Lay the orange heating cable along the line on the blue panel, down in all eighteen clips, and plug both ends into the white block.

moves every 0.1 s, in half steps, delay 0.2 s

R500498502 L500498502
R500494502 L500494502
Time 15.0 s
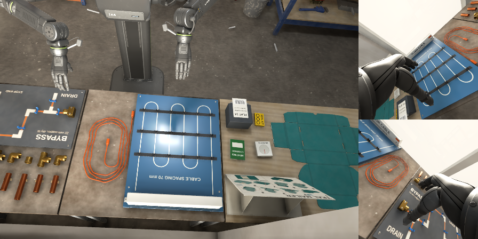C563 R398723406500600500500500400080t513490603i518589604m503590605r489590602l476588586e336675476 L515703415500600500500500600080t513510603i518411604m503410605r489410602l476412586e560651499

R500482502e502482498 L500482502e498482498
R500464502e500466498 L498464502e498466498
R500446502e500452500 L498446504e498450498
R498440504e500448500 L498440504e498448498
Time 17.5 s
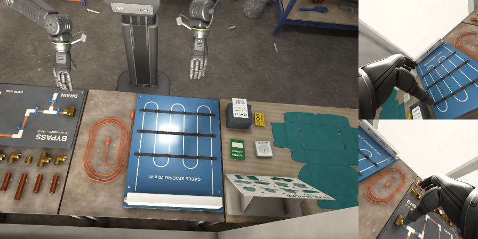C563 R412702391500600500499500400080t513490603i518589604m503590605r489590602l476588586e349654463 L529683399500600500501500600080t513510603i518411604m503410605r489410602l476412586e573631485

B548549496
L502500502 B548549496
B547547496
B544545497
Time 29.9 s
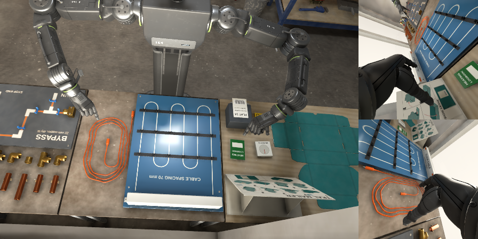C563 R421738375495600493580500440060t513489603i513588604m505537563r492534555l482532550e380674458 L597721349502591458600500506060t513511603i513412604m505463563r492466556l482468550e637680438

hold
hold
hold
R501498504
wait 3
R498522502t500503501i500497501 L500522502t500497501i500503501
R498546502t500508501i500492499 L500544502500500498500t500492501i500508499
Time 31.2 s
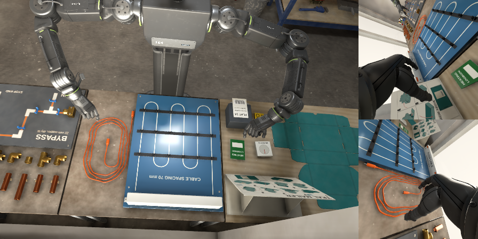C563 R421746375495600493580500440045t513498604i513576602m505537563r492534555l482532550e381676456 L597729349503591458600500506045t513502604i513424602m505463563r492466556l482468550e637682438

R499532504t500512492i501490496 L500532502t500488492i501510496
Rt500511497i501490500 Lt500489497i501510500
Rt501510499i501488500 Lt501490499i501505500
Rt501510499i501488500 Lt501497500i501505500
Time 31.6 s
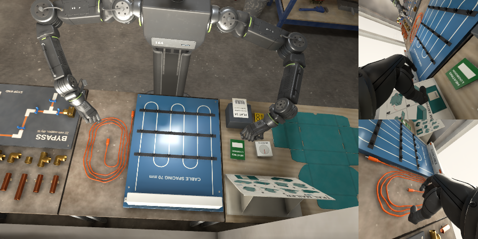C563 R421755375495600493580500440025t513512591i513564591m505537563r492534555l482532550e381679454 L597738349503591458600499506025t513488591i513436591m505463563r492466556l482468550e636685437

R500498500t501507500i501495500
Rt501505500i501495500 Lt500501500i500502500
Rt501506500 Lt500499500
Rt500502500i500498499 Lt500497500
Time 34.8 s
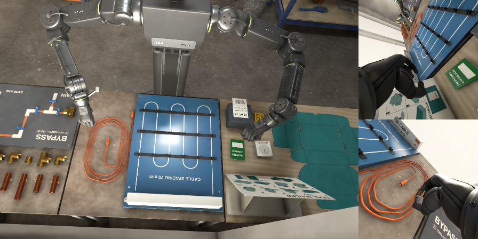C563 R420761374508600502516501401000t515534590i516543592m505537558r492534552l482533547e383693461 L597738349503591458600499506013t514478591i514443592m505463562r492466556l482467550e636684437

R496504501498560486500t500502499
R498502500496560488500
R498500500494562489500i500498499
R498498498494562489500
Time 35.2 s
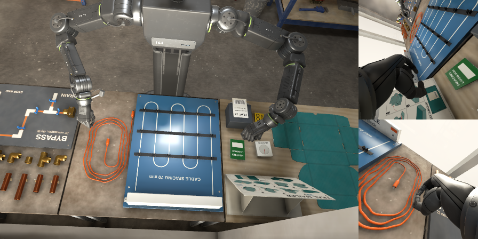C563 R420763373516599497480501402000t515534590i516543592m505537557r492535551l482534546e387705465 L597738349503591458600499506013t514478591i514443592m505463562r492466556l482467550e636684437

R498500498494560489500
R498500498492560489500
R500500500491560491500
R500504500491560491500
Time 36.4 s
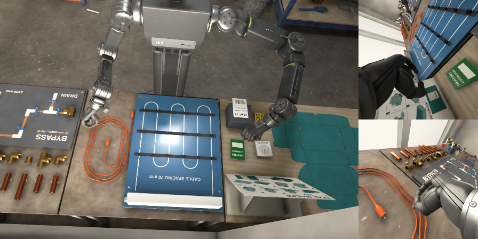C563 R418769371512592464404501471000t515534590i516543592m505537557r492535551l482534546e427744468 L597738349503591458600499506013t514478591i514443592m505463562r492466556l482467550e636684437

R498550502491526523500
R498546502494516527500t500502499
R500538502497510521500i500498499
R500534502
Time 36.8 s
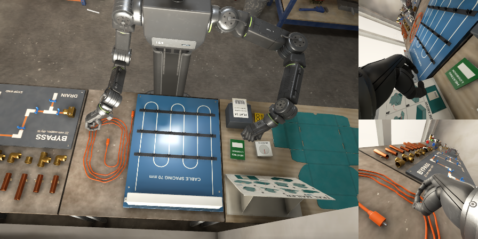C563 R418777370495590458401491493000t515534590i517544592m505536557r492535551l482534546e445749467 L597738349503591458600499506013t514478591i514443592m505463562r492466556l482467550e636684437

R500530502
R504526501
R518516502
R534510499t500503499i500496498
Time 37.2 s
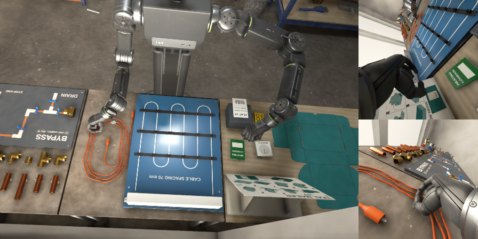C563 R418783370488589457401484496000t515534590i517543592m505536557r492535551l482534546e448750467 L598738349503591458600500506013t514478591i514443592m505463562r492466556l482467550e636684437

R548508500t501505498i501492496m500500499r500500499l500500499
R552506497502498498500t501506498i502490495m500500498r500500498l500500498e522502497
R546500498501496494500i502490495m500500497
R532494500503494490500r500500498l500501498
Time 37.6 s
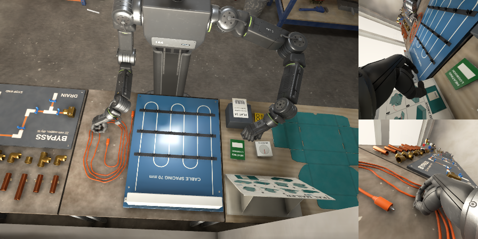C563 R424784370487589457401484496000t515537588i516545592m505537557r492535550l482534546e451750467 L597738349503591458600499506013t514478591i514443592m505463562r492466556l482467550e636684436

R500486500502494488500m500500498 L498498502
R474480501501496490500m500501498r499501498
R456482504l500501499
R458488506499498496500t501507496m500501499
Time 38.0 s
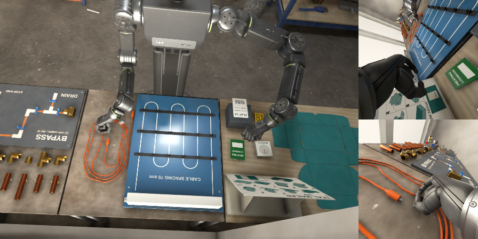C563 R428783370493590458401489493000t515536589i516543592m506537554r492535548l482535544e453750467 L598739349503591458600500506013t514478591i514443592m505463562r492466556l482467550e636684437

Rr500501499
hold
hold
Rt501506497
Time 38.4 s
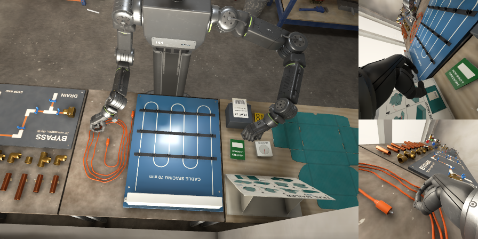C563 R422781370496591458401492492000t514536589i516543592m506538553r491536547l482535543e449750467 L598738349503591458600499506013t514478591i514443592m505463562r492466556l482467550e636684437

Rt501500499i501498498m500501499r500501499l500500499
Ri501499499m500500501r500500501l500499501
Rm500499502r500499502l501499502
R496500503t500501500m500499503r500498503
Rm500499503r500499503l501499502
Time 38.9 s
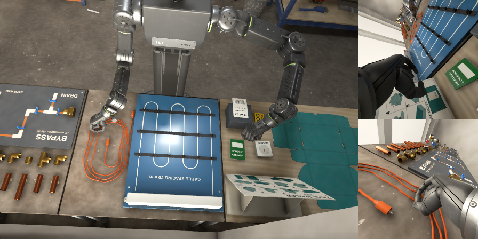C563 R422781370496590458401492492000t515535589i517544592m506538553r491537547l481535543e449750467 L598738349503591458600500506013t514478591i514443592m505463562r492466556l482467550e636684437

hold
Rt500501500m500500502r500500501
Rl500500501
hold
hold
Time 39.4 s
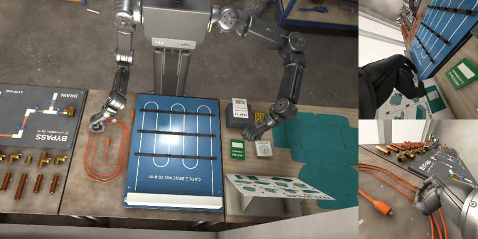C563 R422781370496590458401492492000t515535589i517544592m505537557r492535550l482534545e449750467 L598738349503591458600500506013t514478591i514443592m505463562r492466556l482467550e636684437

Rt500499500i500500499m500500501r500500501
Rt500496501i500504500m500500503r500499502l501499502
Rt500493501i499507500m500500505r500499504l500499503
Rt500493501i498507500r500499504l500499503
hold
Rl500500501
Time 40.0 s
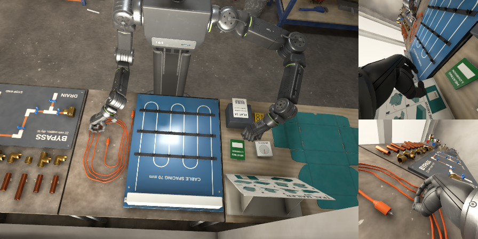C563 R422781370496590458401492492000t514530590i516549592m505537561r492534553l482533548e449750467 L598738349503591458600500506013t514478591i514443592m505463562r492466556l482467550e636684437

R500506502r500500501
R506512501
R506516501
R504518501t500501500
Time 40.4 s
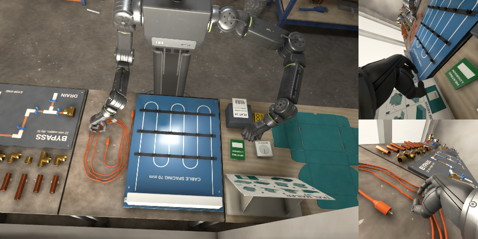C563 R422781370496590458401492492005t514527591i515552592m506537562r492534555l482533550e449750467 L598738349503591458600500506013t514478591i514443592m505463562r492466556l482467550e636684437

R500518502
R498518502
R498514502
hold
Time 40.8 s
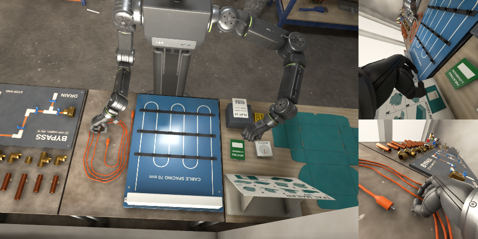C563 R423784370496590457401492492004t515528590i515552592m506537562r492534556l482533550e450750467 L598738349503591458600500506013t514478591i514443592m505463562r492466556l482467550e636684437

Rt499497502
Rt499500501i500497499r500500499
Rt499503499i501494497m500500497r500500498l501501498
Rt500506498i502492496
R496506501r500500497
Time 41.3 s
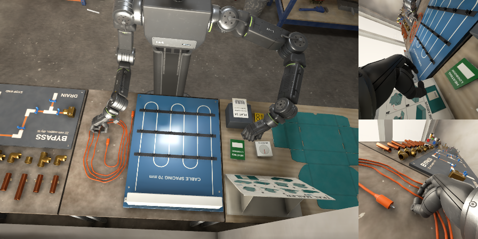C563 R423784371496590457401492492003t516528588i515551591m506537562r492534555l482533550e450750467 L598738349503591458600500506013t514478591i514443592m505463562r492466556l482467550e636684436

R496500501t498497503i499503502m500499500r500500499
Rt498494504m500500503r500500502l500499502
R498498502t498493504i498506504r500500502
Rt498493504i498505503
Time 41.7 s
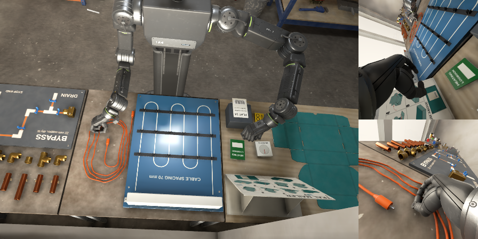C563 R423785370496590458401492492000t516532588i516548589m506537560r492534553l482534548e450750467 L597738349503591458600499506013t514478591i514443592m505463562r492466556l482467550e636684436

Rt498493504i499503502r500500501
hold
hold
R498500500
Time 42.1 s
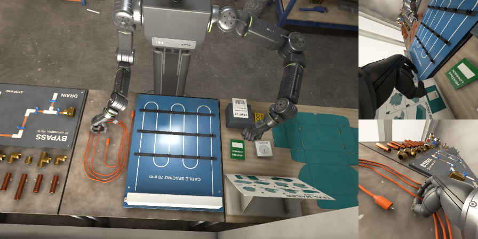C563 R423784370496590457401492492004t515528590i515553593m506537562r492534555l482533550e450750467 L598738349503591458600500506013t514478591i514443592m505463562r492466556l482467550e636684437

Rt498495503i499500500
Rt498495503i500499499
Ri500498499
hold
R500504502i500499499
R502508502
hold
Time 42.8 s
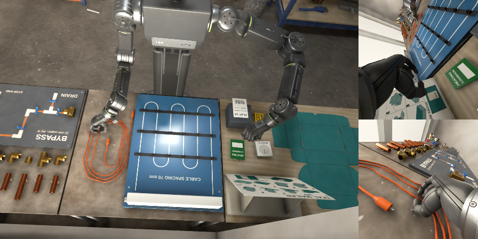C563 R423784370496590458401492492005t514527591i515552592m506537562r492534555l482533550e450750467 L598738349503591458600500506013t514478591i514443592m505463562r492466556l482467550e636684437

R502508502t498496502
Rt498495502
hold
hold
Rt499498502i500497500
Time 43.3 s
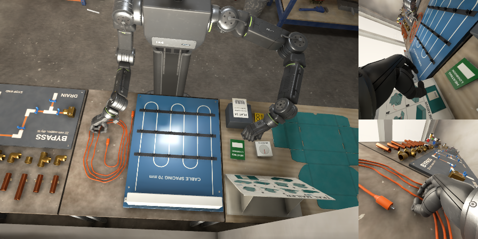C563 R423784370496590457401492492003t515529590i515552592m506537562r492534555l482533550e450750467 L598738349503591458600500506013t514478591i514443592m505463562r492466556l482467550e636684436

Rt500502501i501495500
hold
Rt500502501i501495500
R496506501t499502501i500495500
Rt499502501i500495500
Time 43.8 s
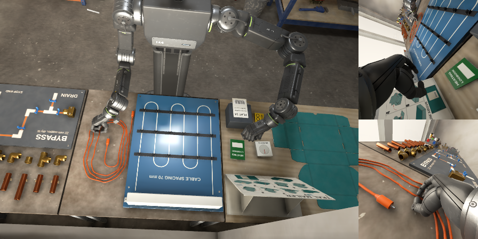C563 R424784371496590458401492492000t515531590i516547592m506537562r492534555l482533550e450750467 L598738349503591458600500506013t514478591i514443592m505463562r492466556l482467550e636684437

Rt499502501i500495499
Rt499503501i501495499
Rt499504500i500499499
Rt500502499i501497498
Rt500505497i501493495m500500498r500500498l500501499
Rt500508496i502490494m500500497l501500498
Rr500500497
Rm500500497l501500498
Rm500500497r500500498l500500498
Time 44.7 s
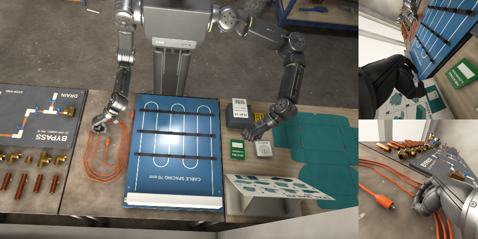C563 R424784370496590457401492492000t515531590i516544592m506537560r492534554l482533549e450750467 L598738349503591458600500506013t514478591i514443592m505463562r492466556l482467550e636684436

Rr500500498l500500498
Rm500500497r500500498l500500498
Rr500500498
Rm500500498r500500498l500500498
R498510500m500500498r500500498
R498514500m500500498r500501498l500501498
hold
Rm500501499
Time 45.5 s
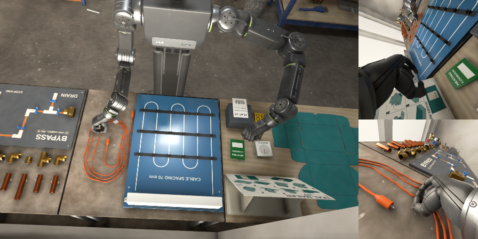C563 R424784370496590457401492492000t515531590i516544592m506537555r492533549l482533544e450750467 L598738349503591458600500506013t514478591i514443592m505463562r492466556l482467550e636684436

R496514501r499501499l500501499
hold
R496514501500500500500
Rr500501499
hold
R498512500502500498500
R496494501501502492500r500501500 L502496502
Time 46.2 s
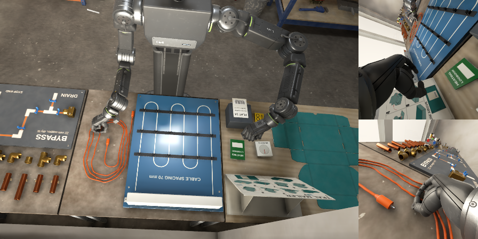C563 R424784370496590457401492491000t516531589i516544592m506538553r491535547l482535543e450750467 L598738349503591458600500506013t514478591i514443592m505463562r492466556l482467550e636684436

R498472500502500486500 L507494505
R500440498498490486500
R505414495492476489500t500506497i501493495e465494509 L505496505
R509402491488460498500t500504498i501495496e444488518
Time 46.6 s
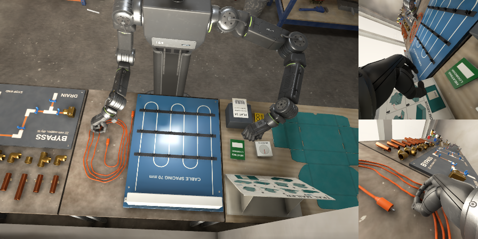C563 R423782370501591458400498492000t515532590i516544593m506538553r492536547l482535542e450750467 L598738349503591458600499506013t514478591i514443592m505463562r492466556l482467550e636684437

R514402484484448504500i501494496m500499501r500500501l500500501e428484518
R515406480483440508500t500505498
R517412480483438510500t500506497i502493495m499500500
R517414480483438512500t500507497i502492495m500500499r500500499
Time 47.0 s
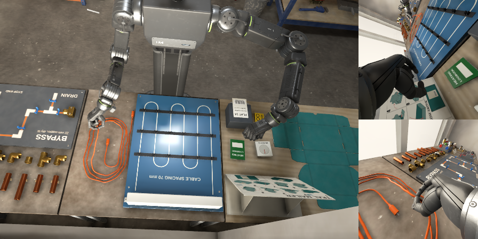C563 R426765368513587453405497468000t515532590i516544592m506538553r492536547l482535543e442748469 L599738350503591458600500506013t514478591i514443592m505463562r492466556l482467550e636684437

R517412480484438514500t500508496i501491494
R515406480484440516500i500491494l500500499e398450489
R515400480486440518500t500509495
R515394480492440517500
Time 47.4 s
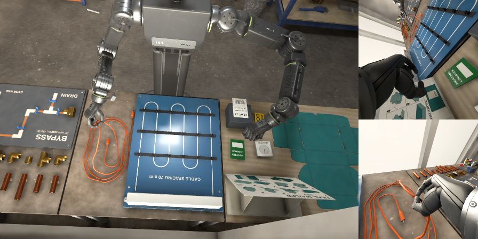C563 R429750364524585452424486436000t516532590i517544592m506537553r492536547l482535543e427743471 L599738350503591458600500506013t514478591i514443592m505463562r492466556l482467550e636684437

R513388480502440518500
R514388482515442518500e378388419
R512390484523444519500e375354410
R510392487529446520500e389330408
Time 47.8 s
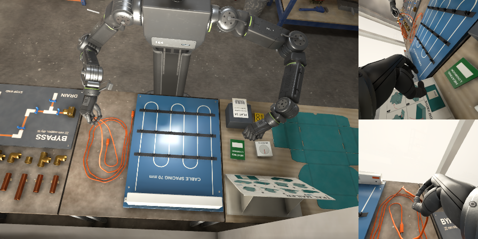C563 R433732360531587460454477414000t515532590i516544592m506537553r492536547l481535542e408732465 L599738350503591458600499506013t514478591i514443592m505463562r492466556l482467550e636684437

R508394487533450522500e419334406
R506388487533450520500e457362403
R508382487527448519500e485396405
R514374486517444518500e499406413
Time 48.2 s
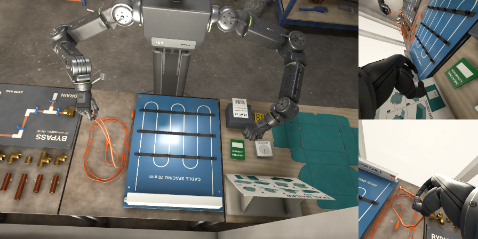C563 R435714358527595486486490402000t515532590i516544592m506537553r492536547l481535542e388706449 L599738349503591458600499506013t514478591i514443592m505463562r492466556l482467550e636684438

R520368485504440518500e501398429
R522366487494440519500e503384443
R525366489488440520500e508378455 Le500502498
R529368488487442522500e517378459
